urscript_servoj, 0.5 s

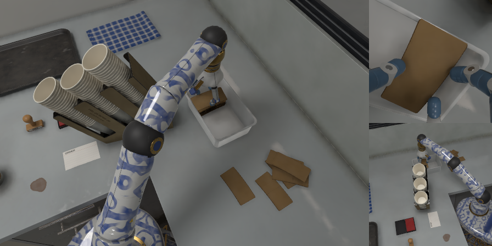R joints 0 45 -22 43 18 91 -59, 649 -74 127, 5 3 -100, 71 70 6, 55, tips 0 -42 147, 25 20 145, -25 20 145. Torso joints 461. Base. Camera 114 -208 831, 48 20 -86, 35 -94 -3
servoj([-0.0047, 0.7934, -0.3822, 0.7509, 0.3150, 1.5959, -1.0271])
rq_move(157)
set_thumb([0.000, -0.042, 0.147])
set_index([0.025, 0.020, 0.145])
set_middle([-0.025, 0.020, 0.145])
set_torso([0.461])
set_base([0.000, 0.000, 0.0000])

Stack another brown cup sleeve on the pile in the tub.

servoj([0.0165, 0.8321, -0.3561, 0.6888, 0.3371, 1.5926, -1.0619])
rq_move(184)
set_thumb([0.000, -0.028, 0.144])
set_index([0.020, 0.012, 0.143])
set_middle([-0.021, 0.012, 0.143])
set_base([0.000, 0.000, 0.0002])
